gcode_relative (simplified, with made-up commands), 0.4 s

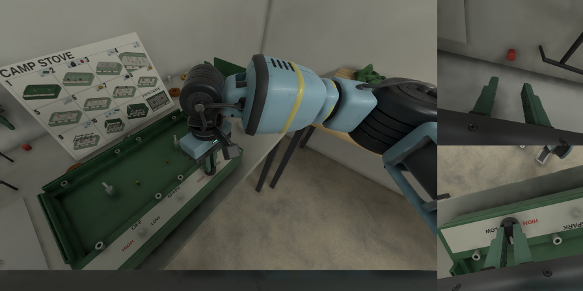R 433 23 961, -2 -1 -100, -74 67 1, 11. L 567 688 958, 21 22 -95, -75 66 -1, 36. Base. Head 0 49. Camera 185 0 1323, 65 0 -76, 0 -100 0

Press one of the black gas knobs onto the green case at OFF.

T1 G91 G1 X0.0 Y-0.1 Z-3.1 A0.0 B0.0 C0.0 S0.0
T2 G91 G1 X1.0 Y-2.0 Z-13.9
